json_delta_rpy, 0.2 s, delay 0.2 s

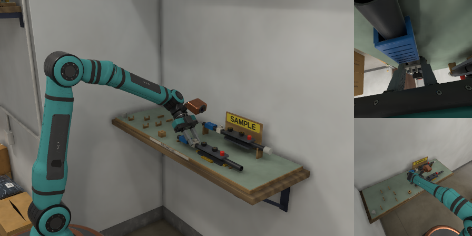R 583 -382 52, -27 -67 -69, 92 -38 0, 30. Camera -777 -1100 710, 81 48 -33, 51 -86 0

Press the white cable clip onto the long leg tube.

{"arm": {"position": {"x": -0.4, "y": 0.0, "z": 1.9}, "grip": 0.00}}
